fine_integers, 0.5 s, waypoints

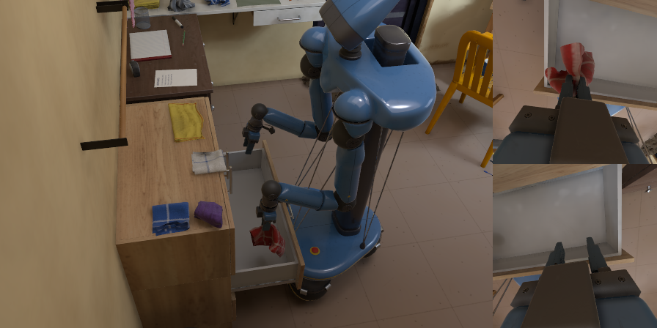R 343 -270 608, 24 1 -97, 0 -100 -1, 45. L 352 205 604, 6 0 -100, 0 -100 0, 12. Base. Camera 643 1333 2124, -13 -70 -71, -98 17 1
34346,-27001,60779,-31109,-37,-3722,4469,35202,20521,60430,31370,22,923,1205,0,0,0

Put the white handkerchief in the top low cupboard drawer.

34306,-26991,61528,-31109,-39,-3717,4469,35186,20521,61190,31370,22,919,637,11,-6,0
